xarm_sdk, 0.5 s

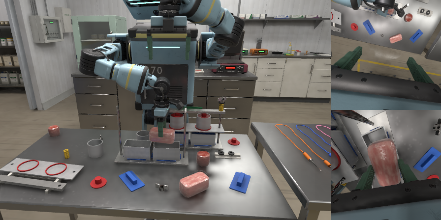R 354 19 154, 0 0 -100, 99 -11 0, 57. L 496 56 502, 0 0 -100, 0 100 0, 110. Base. Camera 1234 103 587, -93 -7 -35, -8 100 0
right.set_servo_cartesian([353.6, 18.7, 153.7, -180.0, 0.2, 83.6])
right.set_gripper_position(444)
left.set_servo_cartesian([495.7, 56.1, 502.2, -179.8, 0.1, 180.0])
left.set_gripper_position(850)
base.move(0.0, 0.0, 0.0)

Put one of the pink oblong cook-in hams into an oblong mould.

right.set_servo_cartesian([343.4, 37.6, 146.6, -180.0, -0.2, 90.1])
right.set_gripper_position(423)
left.set_servo_cartesian([495.3, 55.6, 502.3, -179.8, 0.2, 180.0])
base.move(-0.1, 0.1, 0.0)
